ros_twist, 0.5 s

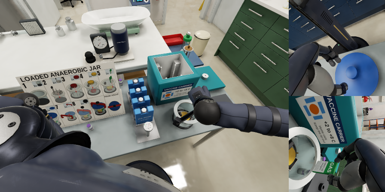R 492 -75 172, 40 -44 -80, 77 64 3, 16, tips 16 26 124, 15 70 125, 7 45 63, -11 43 56, -22 42 51. L 83 424 85, 0 0 -100, 50 87 0, 47, tips 15 -16 124, 24 -78 125, 6 -78 125, -10 -41 66, -22 -39 60. Base. Camera 116 30 652, 52 24 -82, 42 -91 0

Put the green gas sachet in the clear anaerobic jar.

right_twist: {linear: {x: 0.000, y: 0.000, z: 0.000}, angular: {x: 0.00, y: 0.00, z: 0.00}}
right_gripper: {position: 0.001}
right_thumb: {thumb_x: -0.002, thumb_y: -0.002, thumb_z: 0.000}
right_index: {index_x: 0.000, index_y: 0.000, index_z: 0.000}
right_middle: {middle_x: 0.000, middle_y: 0.000, middle_z: 0.000}
right_ring: {ring_x: 0.000, ring_y: 0.000, ring_z: 0.000}
right_little: {little_x: 0.000, little_y: 0.000, little_z: 0.000}
left_twist: {linear: {x: -0.021, y: 0.002, z: -0.022}, angular: {x: 0.00, y: 0.00, z: -0.12}}
left_gripper: {position: 0.046}
left_thumb: {thumb_x: 0.000, thumb_y: 0.000, thumb_z: 0.000}
left_index: {index_x: 0.000, index_y: 0.000, index_z: 0.000}
left_middle: {middle_x: 0.000, middle_y: 0.000, middle_z: 0.000}
left_ring: {ring_x: 0.000, ring_y: 0.000, ring_z: 0.000}
left_little: {little_x: 0.000, little_y: 0.000, little_z: 0.000}
cmd_vel: {linear: {x: 0.000, y: 0.000}, angular: {z: 0.000}}
